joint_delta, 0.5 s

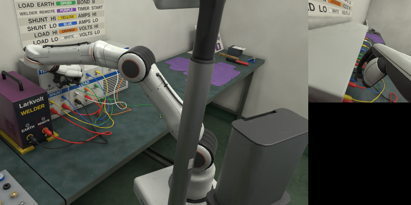R joints -42 37 66 -81 98 97, 711 312 174, 38 -3 -92, 34 -92 17, 0, tips 25 54 154, 26 78 156, 9 64 89, -14 62 79, -31 60 72. Torso joints 410. Base. Camera -440 486 717, 75 -44 -49, -47 -88 8

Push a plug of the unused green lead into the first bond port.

R500551420473563487500t503523487i505479486m500500500r500500500l501500500 B500500500
